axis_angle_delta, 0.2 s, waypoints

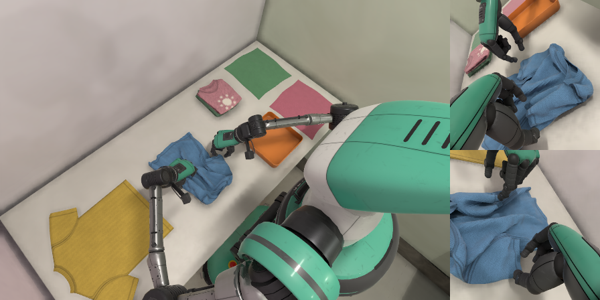R 413 -46 56, -3 4 -100, 77 64 0, 12, tips 15 28 124, 15 66 125, 6 43 74, -10 40 66, -22 39 59. L 423 126 63, 0 -1 -100, -9 100 -1, 32, tips 15 -15 124, 15 -79 125, 6 -44 74, -10 -40 66, -21 -39 59. Base. Camera 140 344 992, 26 -39 -88, -71 -69 10

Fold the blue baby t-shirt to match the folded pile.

right position: 0.0 0.1 -0.1; rotation: -0.95 0.29 0.14 0.2; gripper: 1.3; thumb: 0.0 0.0 0.0; index: 0.0 0.0 0.0; middle: 0.0 0.0 0.0; ring: 0.0 0.0 0.0; little: 0.0 0.0 0.0
left position: 0.0 0.0 -0.2; rotation: -0.19 -0.10 -0.98 0.4; gripper: 3.2; thumb: 0.0 0.0 0.0; index: 0.0 -0.1 0.0; middle: 0.0 0.0 0.0; ring: 0.0 0.0 0.0; little: 0.0 0.0 -0.1
base: 0.0 0.0 0.0
